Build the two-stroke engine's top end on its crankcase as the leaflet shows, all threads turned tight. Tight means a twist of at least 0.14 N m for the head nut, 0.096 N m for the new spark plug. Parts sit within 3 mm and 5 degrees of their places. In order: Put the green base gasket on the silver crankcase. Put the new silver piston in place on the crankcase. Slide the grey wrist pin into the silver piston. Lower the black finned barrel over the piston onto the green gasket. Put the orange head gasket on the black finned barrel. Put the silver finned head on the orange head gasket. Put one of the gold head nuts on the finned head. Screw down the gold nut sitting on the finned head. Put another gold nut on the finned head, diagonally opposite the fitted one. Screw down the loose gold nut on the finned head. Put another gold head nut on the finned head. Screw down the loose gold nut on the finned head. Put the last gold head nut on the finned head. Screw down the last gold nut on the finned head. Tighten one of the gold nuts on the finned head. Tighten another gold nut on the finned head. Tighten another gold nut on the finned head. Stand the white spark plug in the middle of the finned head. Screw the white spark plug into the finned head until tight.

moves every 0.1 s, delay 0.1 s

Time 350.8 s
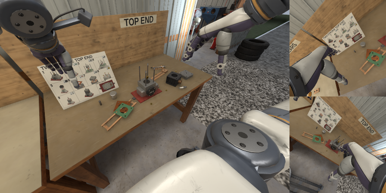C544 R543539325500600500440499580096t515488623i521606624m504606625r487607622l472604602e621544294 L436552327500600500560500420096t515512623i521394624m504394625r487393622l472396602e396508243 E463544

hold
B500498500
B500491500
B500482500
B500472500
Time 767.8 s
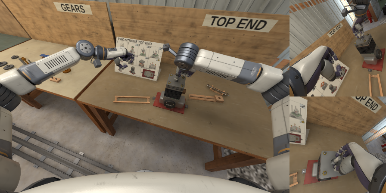C551 R547598365488598513571500570020t512522624i519571625m506544565r490542558l478541552e608557302 L478586377545587522423550461010t518471606i518435608m506456574r490460566l479461559e385561296 E500550

R500498500500498500500t501501500i498500500m500500506r500501504l500501504
R500495500500494500500i498500500l501499504
R501493500500490500500r500501503l501499504
R501493500500489500500r500500502
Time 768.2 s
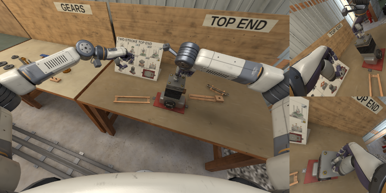C551 R547597365487598512569500573023t515521624i516572625m506544573r490541563l478540557e609557301 L478586377545587522423550461010t518471606i518435608m506456574r490460566l479461559e385561296 E500550

R501493500500490500500m500500501
R500492501500490500500r500499501
R500494501500493500500r500499501
R500497500500496500500
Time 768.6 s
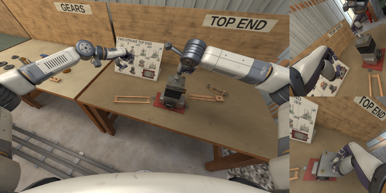C551 R547594365486599510557500582022t515521624i515572625m506544574r490541565l479539559e612556299 L478586377545587522423550461010t518471606i518435608m506456574r490460566l479461559e385561296 E500550

Rr500499501
hold
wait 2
R500498500500497500500
R500495500500494500500e505494496
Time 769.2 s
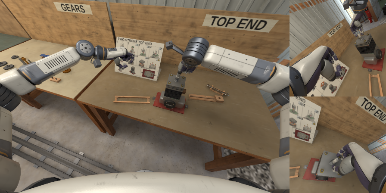C551 R547593365486599509554500584022t515521624i515572625m506544574r490540566l479539559e613555298 L478586377545587522423550461010t518471606i518435608m506456574r490460566l479461559e385561296 E500550

R500490501500487500500
R500485501500481500500
R500479501500474501500
R503477500501470500500t500498500i500502500
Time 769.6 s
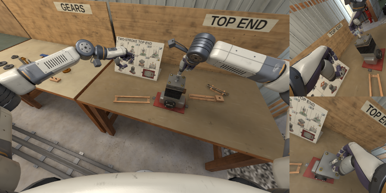C551 R547588365484599506535500594022t515521624i515572625m506544574r490540566l479539559e617552294 L478585377545587522423550461010t518471606i518435608m506456574r490460566l479461559e385561296 E500550

R514481494504472499500
R527488485508477498500
R545495475512482497500e540502440
R557499468515486497500e541501423
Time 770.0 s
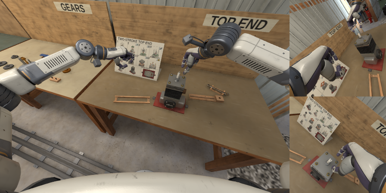C551 R554582361484599507499492600025t515519624i515574625m506544574r490540566l479539559e629552278 L478586377545587522423550461010t518471606i518435608m506456574r490460566l479461559e385561296 E500550

R564501464515487498500
R564501464515487498500
R561502467514487498500
R559505468514488499500
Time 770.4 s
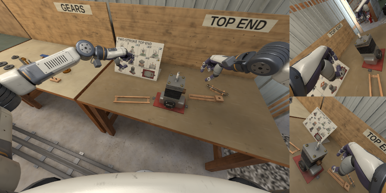C551 R576582350485596523482474595025t515519624i515574625m506544574r490540566l479539559e639553251 L478586377545587522423550461010t518471606i518435608m506456574r490460566l479461559e385561296 E500550

R551506473513489500500
R544507478512491500500e496496449
R539508481510492500500e495505463
R531507485508493500500
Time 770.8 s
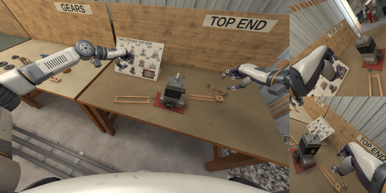C551 R599585338481590539466456583025t515519624i515574625m506544574r490540566l479539559e639551219 L478586377545587522423550461010t518471606i518435608m506456574r490460566l479461559e385561296 E500550

R522505489506495500500
R512503494504497500500
hold
hold
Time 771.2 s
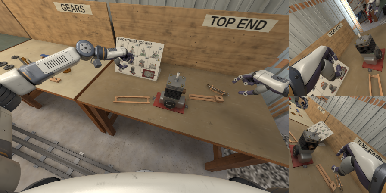C551 R607586334478586545462450578025t515519624i515574625m506544574r490540566l479539559e638554213 L478586377545587522423550461010t518471606i518435608m506456574r490460566l479461559e385561296 E500550

hold
hold
hold
hold
hold
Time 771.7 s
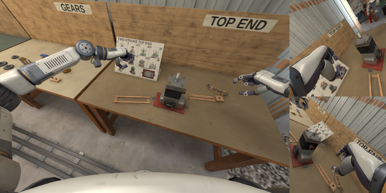C551 R607586334478586545462450578025t515519624i515574625m506544574r490540566l479539559e638554214 L478586377545587522423550461010t518471606i518435608m506456574r490460566l479461559e385561296 E500550

R500500499
hold
hold
hold
hold
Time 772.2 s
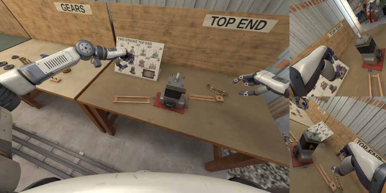C551 R607586334478587545462450578025t515519624i515574625m506544574r490540566l479539559e638554213 L478586377545587522423550461010t518471606i518435608m506456574r490460566l479461559e385561296 E500550

hold
hold
hold
hold
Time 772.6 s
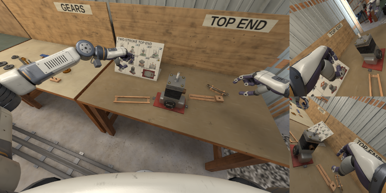C551 R607586334478587545462450578025t515519624i515574625m506544574r490540566l479539559e638554213 L478586377545587522423550461010t518471606i518435608m506456574r490460566l479461559e385561296 E500550

hold
hold
hold
hold
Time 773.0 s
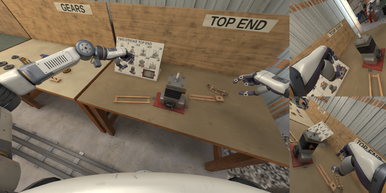C551 R607586334478587545462450578025t515519624i515574625m506544574r490540566l479539559e638554213 L478586377545587522423550461010t518471606i518435608m506456574r490460566l479461559e385561296 E500550

done
